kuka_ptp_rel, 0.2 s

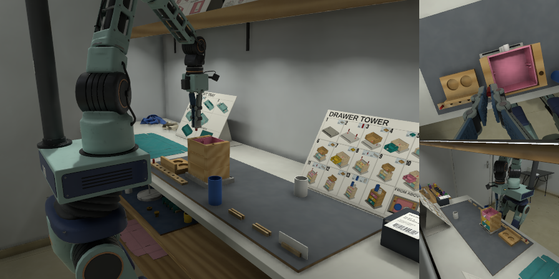R joints -48 23 -23 109 11 50 20, 428 219 223, 1 0 -100, 0 -100 0, 9. Torso joints 404. Base. Camera -213 -849 466, 53 81 -24, 83 -55 -1

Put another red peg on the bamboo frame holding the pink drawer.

PTP_REL {A1 0.15, A2 0.51, A3 0.38, A4 1.58, A5 0.42, A6 -2.06, A7 -0.30}
GRIP(0.0)
